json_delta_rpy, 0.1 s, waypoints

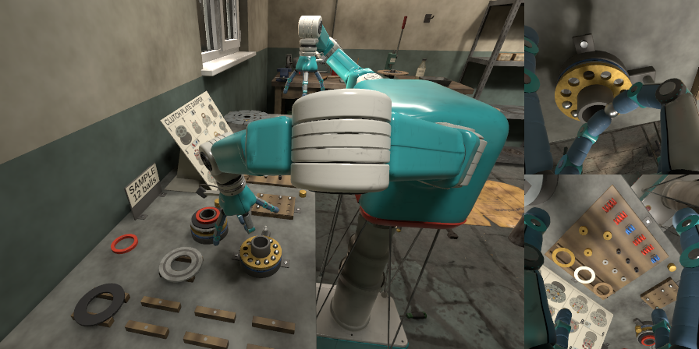R 280 -292 1152, 0 0 -100, 0 100 0, 126, tips 0 -72 123, 71 0 123, 0 71 123, -71 0 123. L 413 255 941, -18 -12 -98, 56 -83 -1, 8, tips 0 11 110, 79 0 120, 0 -10 110, -86 0 117. Camera 318 713 1366, 11 -85 -51, -99 -13 1

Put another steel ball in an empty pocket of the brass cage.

{"right": {"position": {"x": -0.4, "y": -0.2, "z": -0.6}, "rotation": {"roll": 0.2, "pitch": 0.3, "yaw": 0.0}, "index": {"index_x": 1.1, "index_y": 0.0, "index_z": -0.1}, "middle": {"middle_x": 0.0, "middle_y": 1.1, "middle_z": -0.1}, "ring": {"ring_x": -1.1, "ring_y": 0.0, "ring_z": -0.1}}, "left": {"position": {"x": -4.2, "y": 34.4, "z": -7.7}, "rotation": {"roll": -1.1, "pitch": 1.8, "yaw": -3.5}, "grip": 0.00, "thumb": {"thumb_x": 0.0, "thumb_y": -0.9, "thumb_z": -1.3}, "index": {"index_x": -0.1, "index_y": 0.0, "index_z": 0.1}, "middle": {"middle_x": 0.0, "middle_y": 4.0, "middle_z": -2.6}, "ring": {"ring_x": 0.4, "ring_y": 0.0, "ring_z": 0.3}}}
